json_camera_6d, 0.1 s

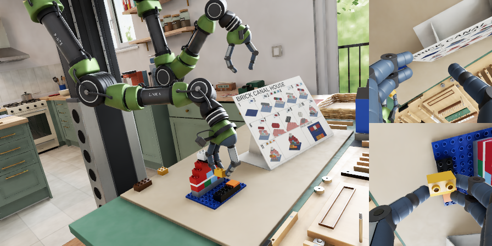R 120 139 772, 13 95 28, -57 -16 81, 26, tips 0 -8 143, 12 36 146, -12 33 146. L 221 -213 1018, 17 95 25, 99 -17 -1, 46, tips 0 32 146, 12 -30 146, -12 -31 147. Base. Camera 467, -17 -95 -25
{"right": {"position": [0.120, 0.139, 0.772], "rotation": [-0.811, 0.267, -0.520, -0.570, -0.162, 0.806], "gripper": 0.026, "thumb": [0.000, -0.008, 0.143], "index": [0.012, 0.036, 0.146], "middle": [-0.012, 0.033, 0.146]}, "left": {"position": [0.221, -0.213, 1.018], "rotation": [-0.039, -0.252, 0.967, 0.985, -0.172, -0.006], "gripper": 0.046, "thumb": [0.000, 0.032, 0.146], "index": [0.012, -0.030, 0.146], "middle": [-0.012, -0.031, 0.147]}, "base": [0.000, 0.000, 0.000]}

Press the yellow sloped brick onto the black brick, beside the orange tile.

{"right": {"position": [0.133, 0.172, 0.796], "rotation": [-0.736, 0.291, -0.612, -0.663, -0.125, 0.738], "gripper": 0.011, "thumb": [0.000, -0.005, 0.142], "index": [0.012, 0.030, 0.146], "middle": [-0.012, 0.032, 0.146]}, "left": {"position": [0.221, -0.213, 1.018], "rotation": [-0.038, -0.252, 0.967, 0.985, -0.173, -0.006], "gripper": 0.046, "thumb": [0.000, 0.032, 0.146], "index": [0.012, -0.030, 0.146], "middle": [-0.012, -0.031, 0.147]}, "base": [0.000, 0.000, 0.000]}
